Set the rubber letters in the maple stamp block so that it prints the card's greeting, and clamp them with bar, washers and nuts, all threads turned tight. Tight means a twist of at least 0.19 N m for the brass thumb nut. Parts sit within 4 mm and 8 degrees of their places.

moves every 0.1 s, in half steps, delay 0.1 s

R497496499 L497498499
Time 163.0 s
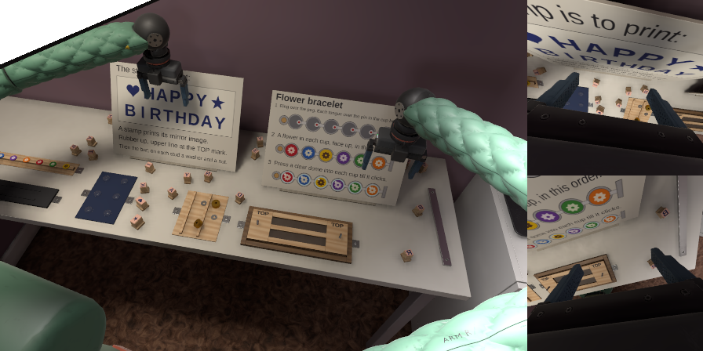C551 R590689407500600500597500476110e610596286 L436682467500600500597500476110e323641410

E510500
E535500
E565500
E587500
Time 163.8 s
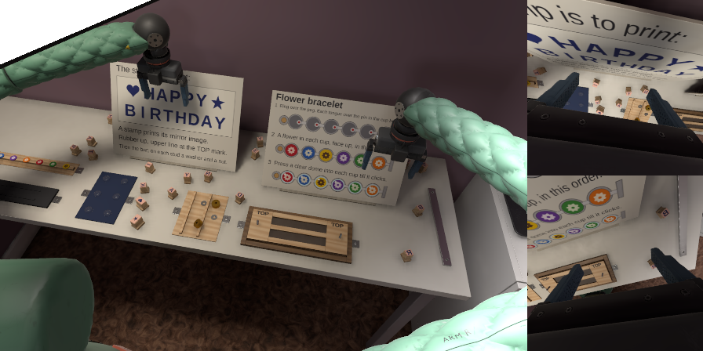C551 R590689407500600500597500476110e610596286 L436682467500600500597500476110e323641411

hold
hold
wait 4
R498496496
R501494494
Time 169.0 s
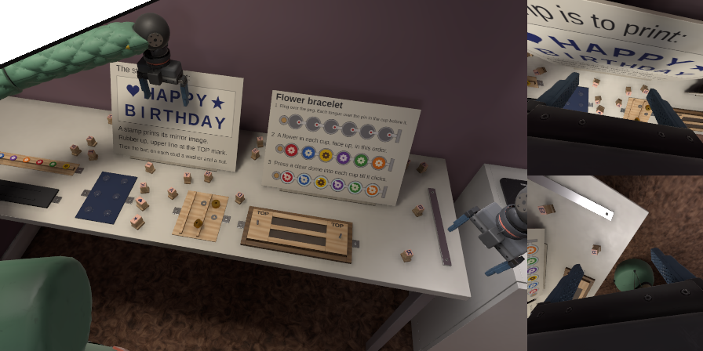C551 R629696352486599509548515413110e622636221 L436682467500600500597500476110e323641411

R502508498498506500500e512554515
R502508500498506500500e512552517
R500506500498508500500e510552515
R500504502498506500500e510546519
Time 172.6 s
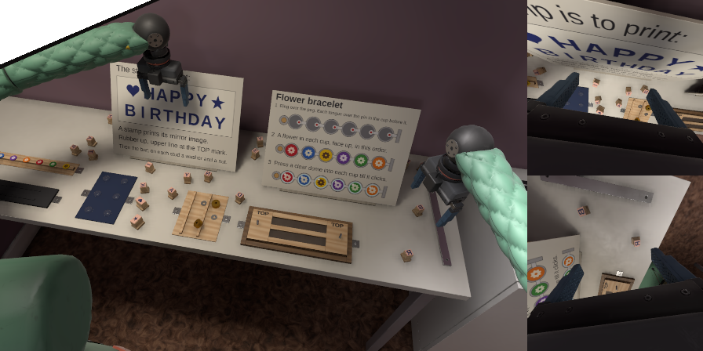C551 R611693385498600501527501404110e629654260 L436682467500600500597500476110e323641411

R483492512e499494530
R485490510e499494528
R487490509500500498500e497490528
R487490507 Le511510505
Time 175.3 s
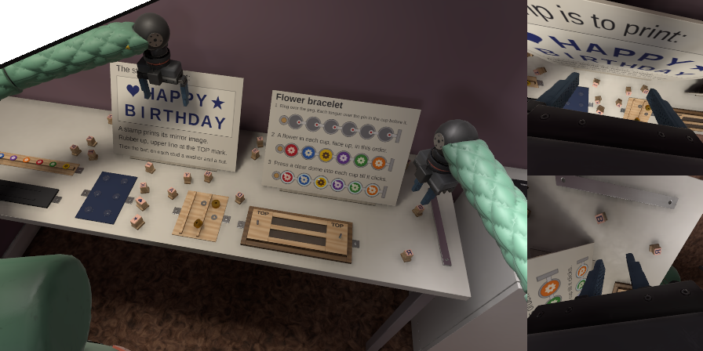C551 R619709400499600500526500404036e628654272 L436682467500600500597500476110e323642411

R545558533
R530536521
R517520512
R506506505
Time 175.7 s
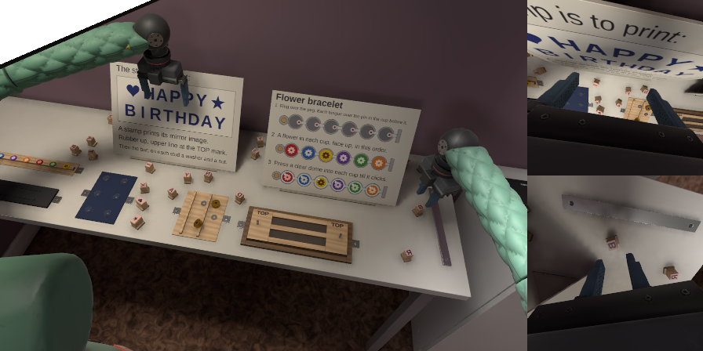C551 R625716404499600500526500404036e628656277 L436682467500600500597500476110e323642411

hold
hold
hold
R498510500500498500500
R500526500500494500500e496504522
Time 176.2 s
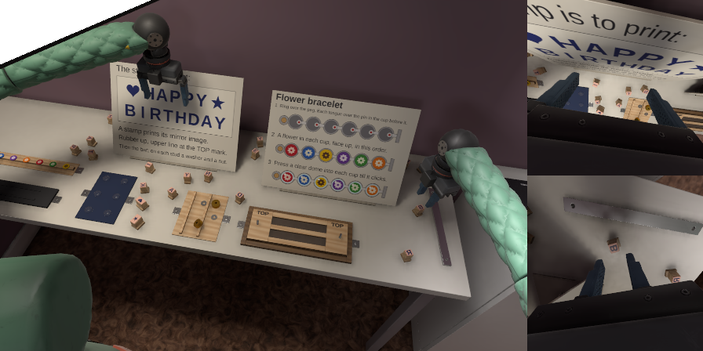C551 R625718405500600500527500404036e628657277 L436682467500600500597500476110e323642411

R500548498500492500500e498510522
R500558500500490500500e495518526
R500552500500492500500e497514524
R500534500500494500500
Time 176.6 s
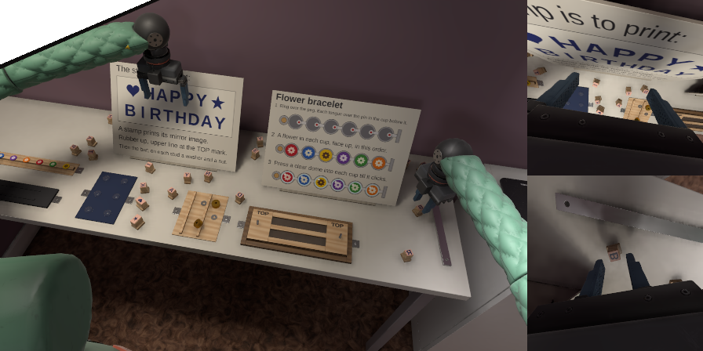C551 R626730405499600500533500406036e627659279 L436682467500600500597500476110e323642411

R498512498
hold
hold
R498496500500500498464
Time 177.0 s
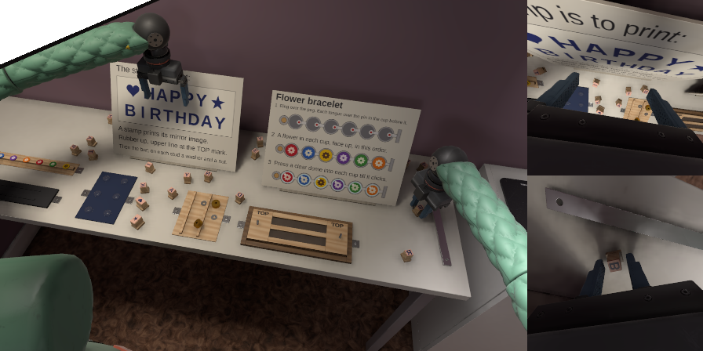C551 R626732405499600499534500406036e627659279 L436682467500600500597500476110e323642410

hold
hold
hold
hold
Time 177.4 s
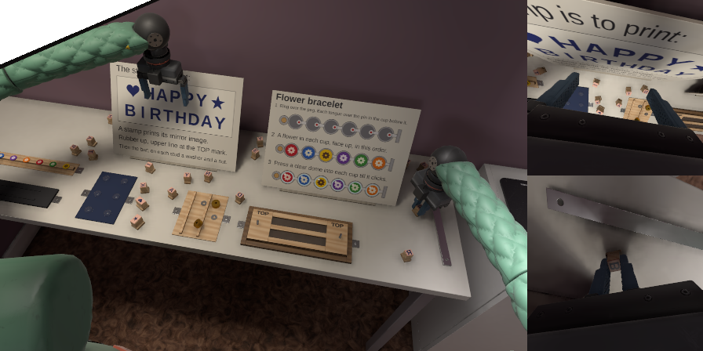C551 R626732405500600499534499406017e627659279 L436682467500600500597500476110e323642411

hold
R498482498
R498466498
R496446498
R494432497
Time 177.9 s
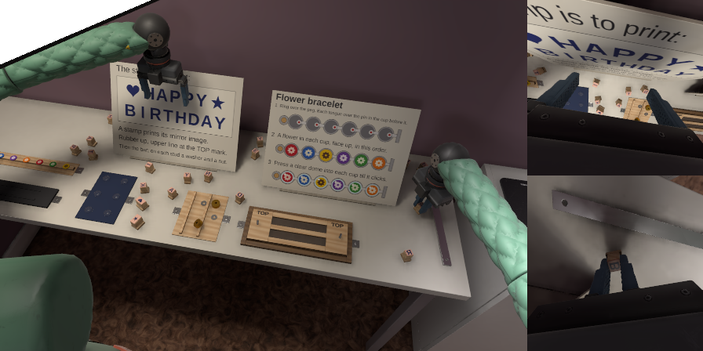C551 R626724405500600500534500406017e627658278 L436682467500600500597500476110e323642410

R483438492500502500500
R463456486500506500500
R438478477498510500500
R415490468498512500500e500498496
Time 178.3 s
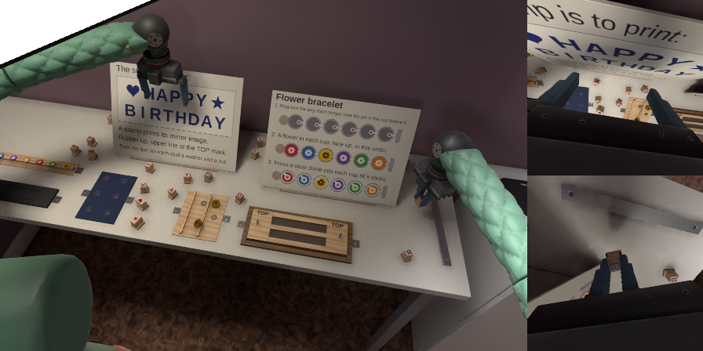C551 R618717402500600499530499405017e628656276 L436682467500600500597500476110e323642410

R398496462500516500500e501498494
R388496457502522502500e501500494
R384496455500526502500e500502500
R382496455500528502500e499502506
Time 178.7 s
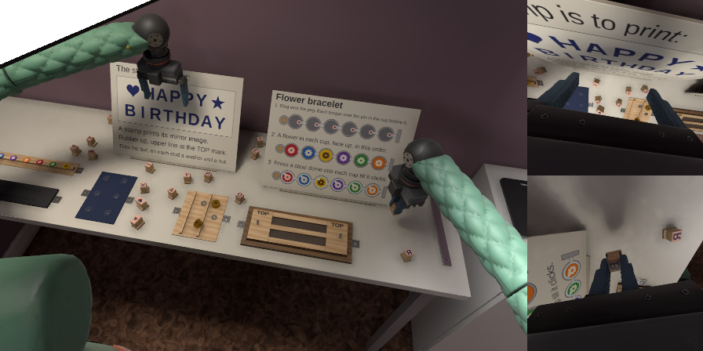C551 R592716393500600500513500401017e628656271 L436682467500600500597500476110e323642411

R382498457500530502500e499502512
R384498457500530502500e498502518
R384496457500526502500e497502524
R386496457500522502500e494500534
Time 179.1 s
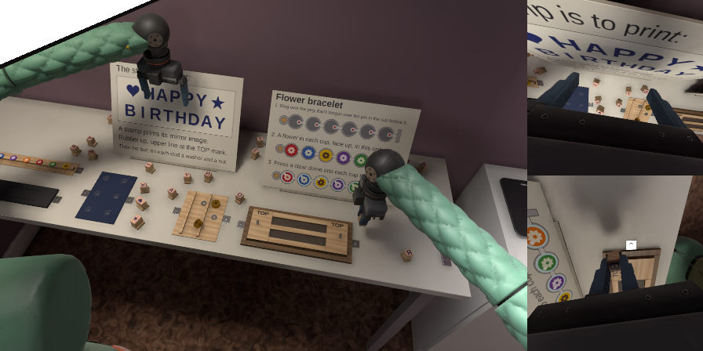C551 R571716385500600500494500400017e628656272 L436682467500600500597500476110e323642411

R396496462500518502500
R415498468500512502500
R440500477500508500500
R463502486500506500500
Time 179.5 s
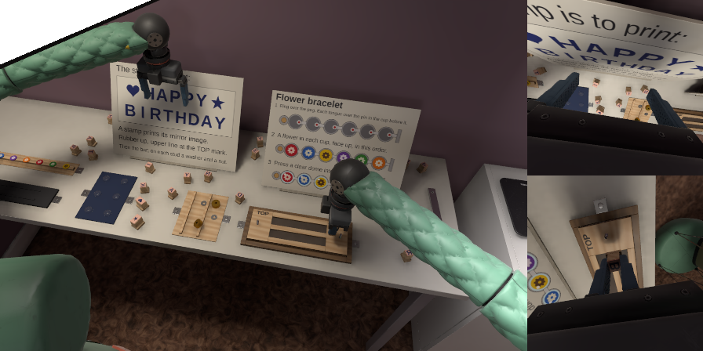C551 R552717378500600500484500401017e628656276 L436682467500600500597500476110e323642411

R483502492
hold
hold
hold
R496498500
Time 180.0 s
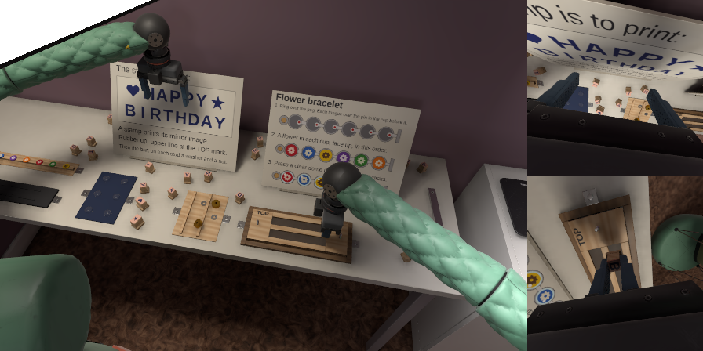C551 R550717377499600500482500402017e628656277 L436682467500600500597500476110e323642411

R496502500
R496506498498500498500
R498508498
R498508498500500498500
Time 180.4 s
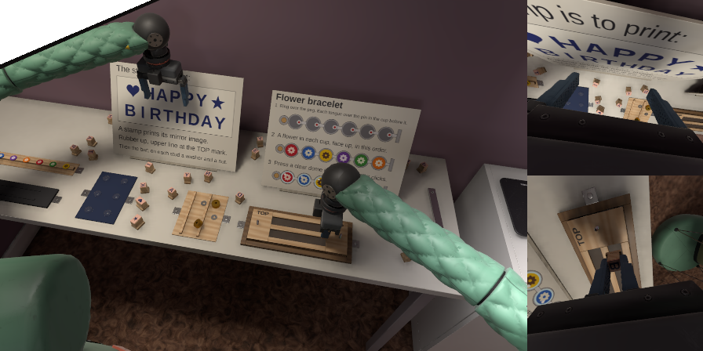C551 R550719377500600499483499402017e627657278 L436682467500600500597500476110e323642411

R498508498
R496508498
R496508498
R498508498
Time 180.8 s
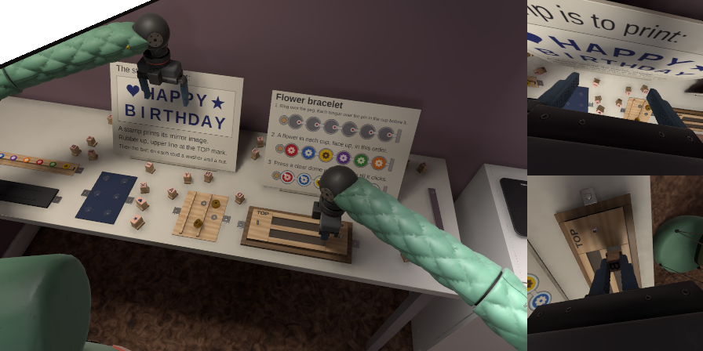C551 R550721377500600500483500402017e627657278 L436682467500600500597500476110e323642411

R498508498
R498508500
R496508500
R496508500
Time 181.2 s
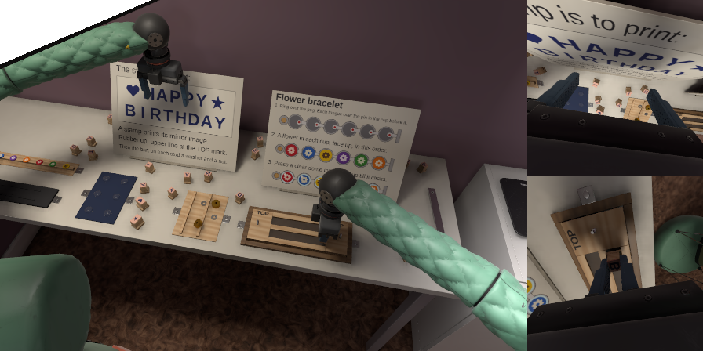C551 R550724377500600500482500402017e627658278 L436682467500600500597500476110e323642411

R496508498
R498508498
R498508498
R496508500
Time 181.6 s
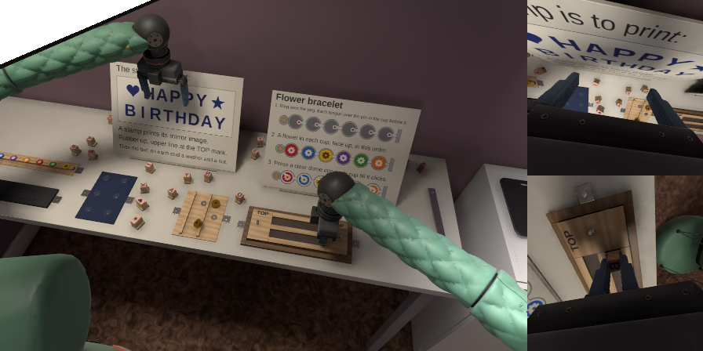C551 R550726377500600500482500402017e627659278 L436682467500600500597500476110e323642411

R496508500
R498506498
R500504496
R500500496e499496510
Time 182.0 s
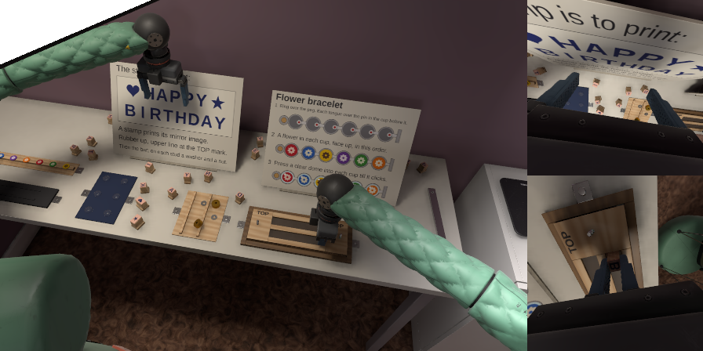C551 R550728377500600500482500402017e627660278 L436682467500600500597500476110e323642411

hold
hold
hold
E490500
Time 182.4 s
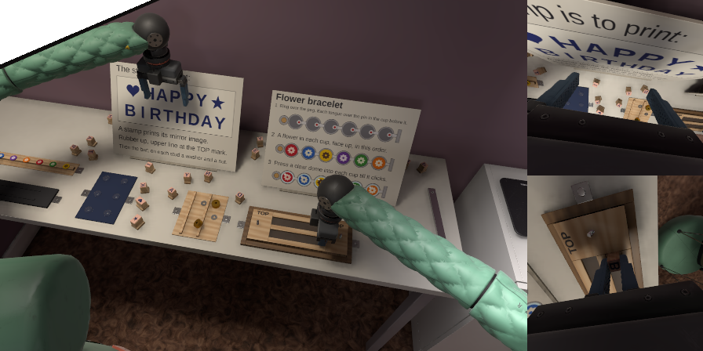C551 R550728377500600500482500402017e627659278 L436682467500600500597500476110e323642411

E465500
E434500
E413500
E411500
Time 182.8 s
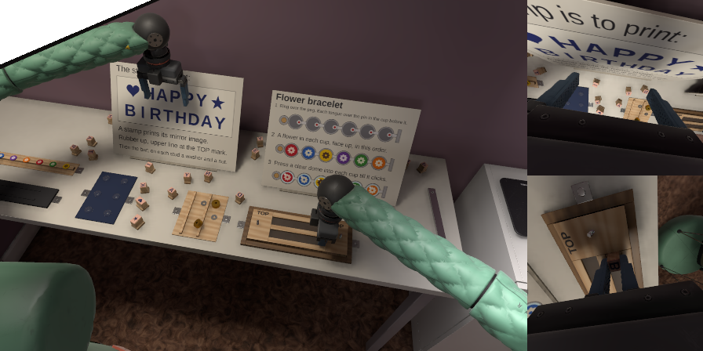C551 R550728377500600500482500402017e627659278 L436682467500600500597500476110e323642411

E431500
hold
hold
hold
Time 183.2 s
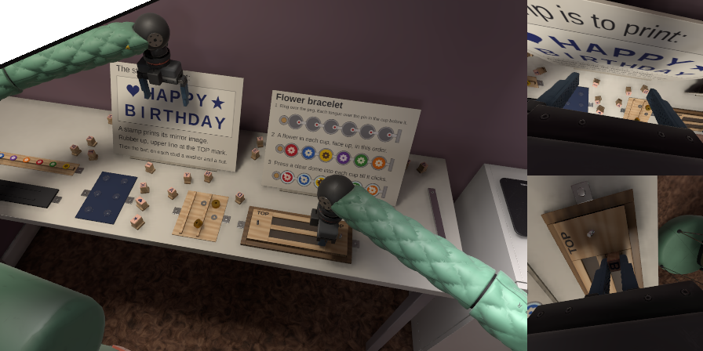C551 R550728377500600500482500402017e627659278 L436682467500600500597500476110e323642411

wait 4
R497496499500500500500
hold
hold
hold
R497496499500500500519
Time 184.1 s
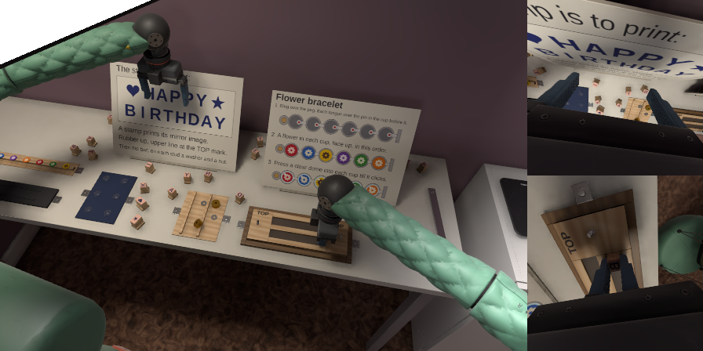C551 R550728377500600500482500402017e627659278 L436682467500600500597500476110e323642411

hold
hold
hold
R499492498 L494500496500498500460
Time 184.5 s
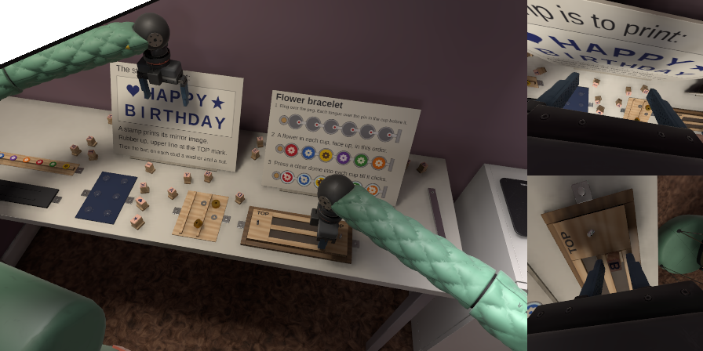C551 R550728377500600500482500402036e627659278 L436682467500600500597500476110e323642411

R499478498 L484504491500494500460
R496466499 L467512484500486500460
R490460502 L443524478500476500460
R479466508500496500500 L421534471500464500466
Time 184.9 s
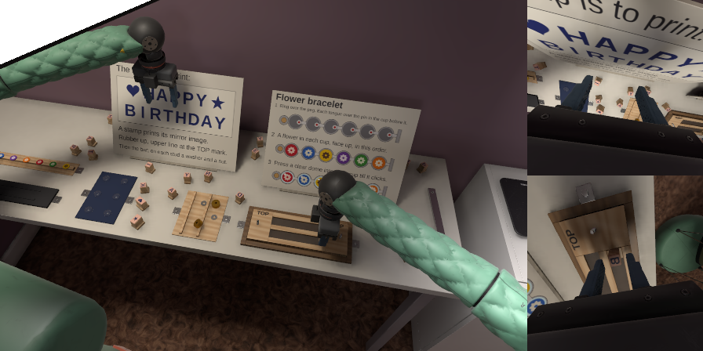C551 R549723377500600500482500402036e627657279 L429685464499600500599501486058e316644408

R459480517500492500500 L404544469501454497500
R434494530500488500500 L393550469499446498500
R409498544499484498500e471494615 L389552475500442500500e417524447
R395498551500478500500e462492629 L389550481500442500500e425520446
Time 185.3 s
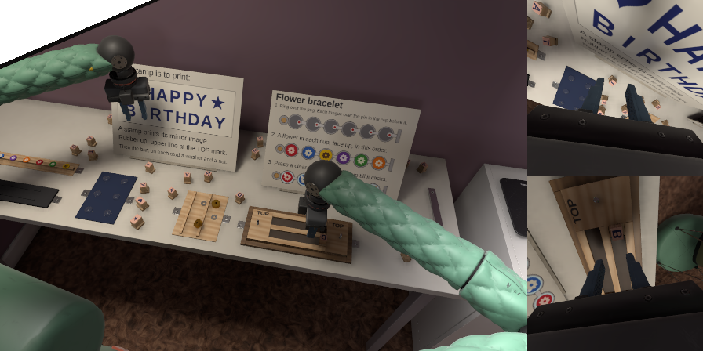C551 R536720384500600500491500400036e624656294 L407696458500600500597500525036e297649397

R386498554500474500500e450496637 L384548485500442500500e423524441
R388498554500470500500e442500634 L388548490500442500500e433526444
R382496556500464500500e434498635 L386548497500440500500e437526444
R388496554500464500500e431502625 L390548502500442500500e449524448
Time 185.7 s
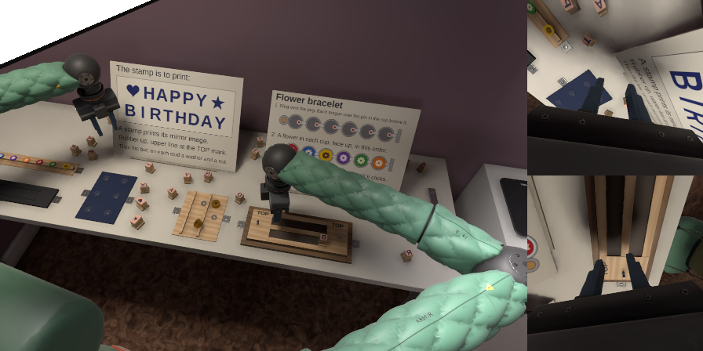C551 R508720398500600499517499401036e612655322 L380709457500600500573500568036e280654382

R388498554503462501500e424506619 L389548506500444500500e454520449
R386498556503460501500e417506616 L393548511500448500500e460522455
R386498556501462502500e411506611 L407538515500456500500e474516463
R388498554501462502500e407506602 L426530512500466500500e482510479
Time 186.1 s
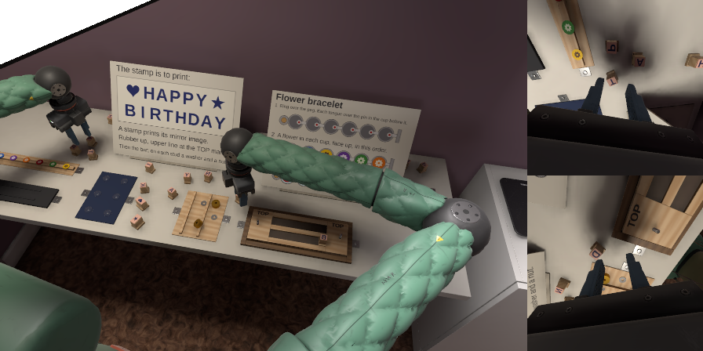C551 R486720409500600499542499409036e595655347 L359718460501600500546500589036e269658370

R390498553501462502500e405504594 L452518509501478502500
R391498552500462500500 L476508504501488502500e499508503
R388496556502460499500 L490500502
R388494556503462501500
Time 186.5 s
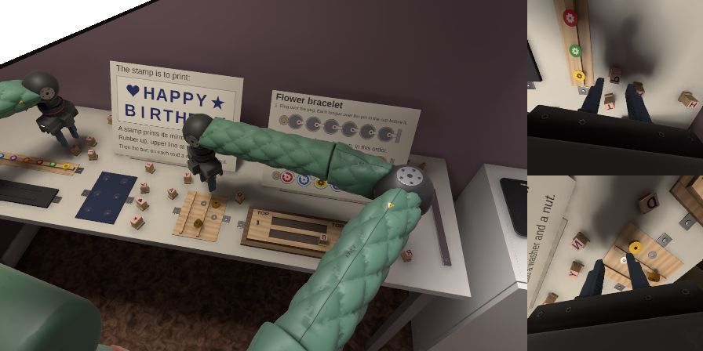C551 R461720422501600499566499425036e574653366 L352721461500600500536500593036e267658367

R388500554501464502500
R388498554501468502500
R388498554503470501500e381510560
R391498552503474501500
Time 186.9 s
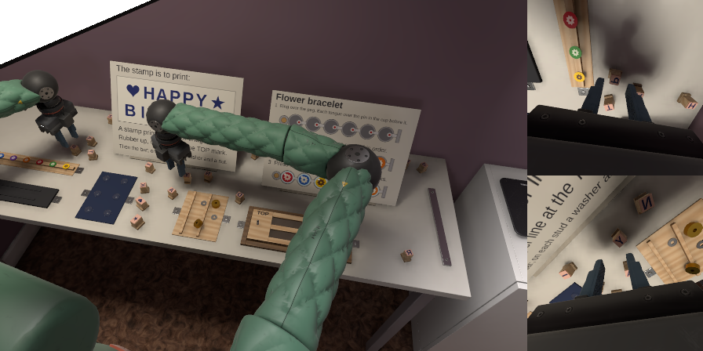C551 R433721436500600499584499446036e550656380 L352722461500600500536500593036e267658367

R405496548503480501500
R423498539501486502500
R451500524500492500500 L503496497
R473500512502496499500
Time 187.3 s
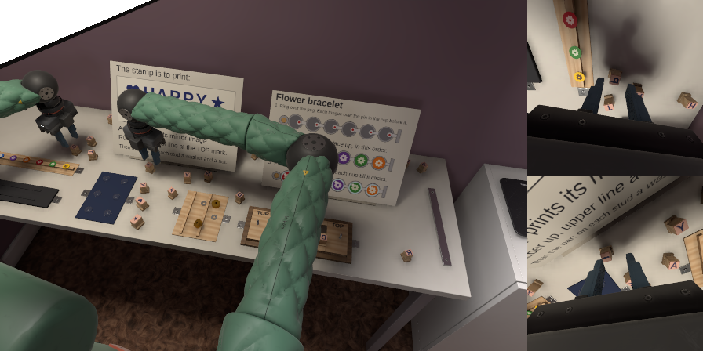C551 R419721443500600499589499454036e533657387 L352722461500600500536500593036e267658367

R491498503503498501500
R500498500
hold
hold
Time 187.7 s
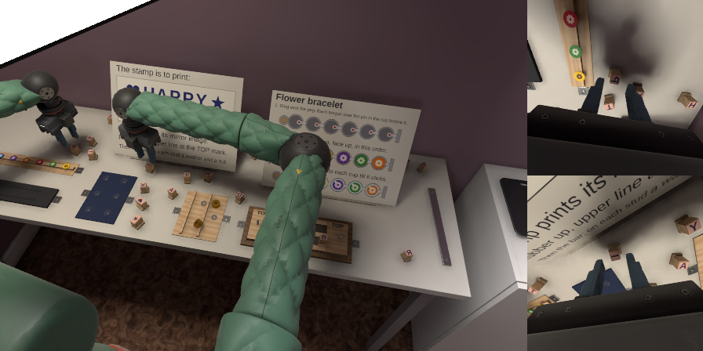C551 R418721444500600500589500455036e531657388 L352722461500600500536500593036e267658367

hold
hold
R506496498 L502494495
Re491502503 L502492495
hold
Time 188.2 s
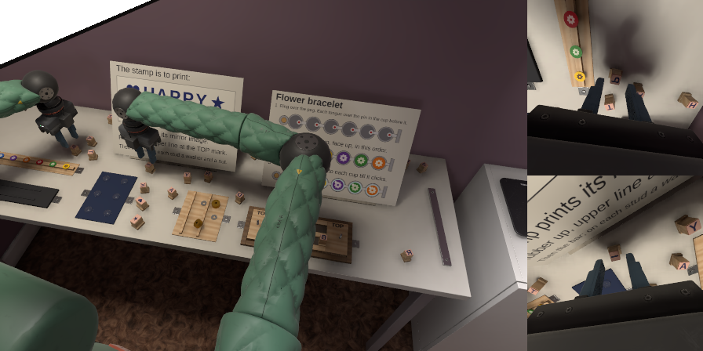C551 R418721444500600500589500455036e532657387 L352721461500600500536500593036e267658367

hold
hold
R501506497
R501518496
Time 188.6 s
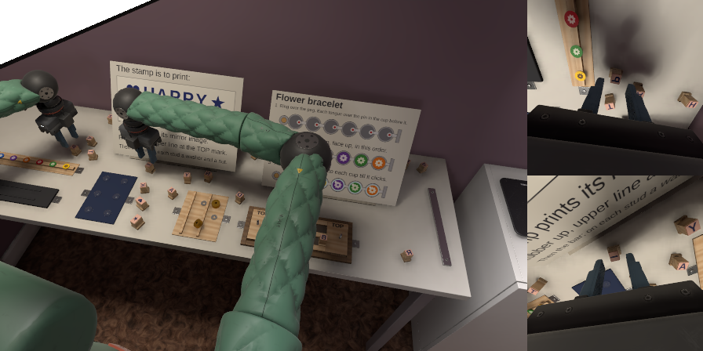C551 R418722444500600500589500455036e532657387 L352721461500600500536500593036e267657367

R499534496500498500500
R499542496
R499538498500498500500
R499522498
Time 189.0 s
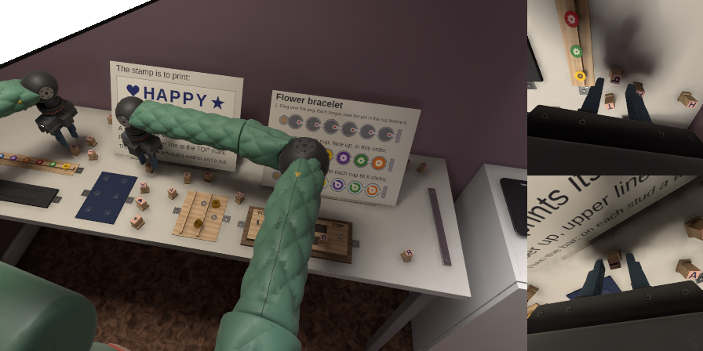C551 R418730444500600499590500456036e531662388 L352721461500600500536500593036e267657367

R499510496
hold
R501496497
R501496497500500500464
